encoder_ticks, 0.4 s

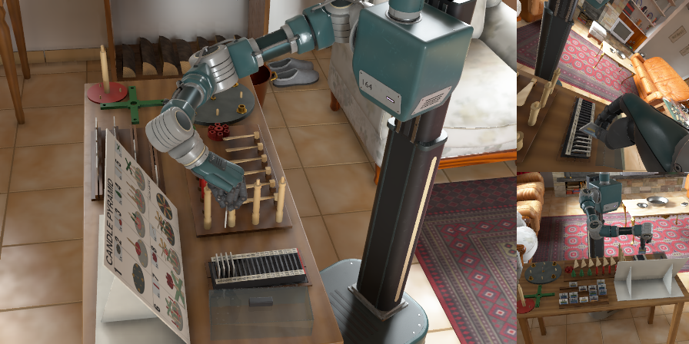R joints 71 21 -66 71 108 -99 -87, 517 5 200, -4 4 -100, -74 67 6, 0, tips 15 39 124, 24 52 125, 6 54 125, -10 42 56, -22 41 51. Torso joints 707. Base. Camera 1135 878 1155, -48 -61 -63, -80 59 5
2851,2282,1299,2851,3274,920,1061,0,15,39,124,24,52,125,6,54,125,-10,42,56,-22,41,51,707,0,0,2048

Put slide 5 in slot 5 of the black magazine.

2826,2166,1223,2704,3230,905,866,0,16,47,121,22,47,124,6,50,123,-10,42,56,-21,41,52,708,0,0,2048
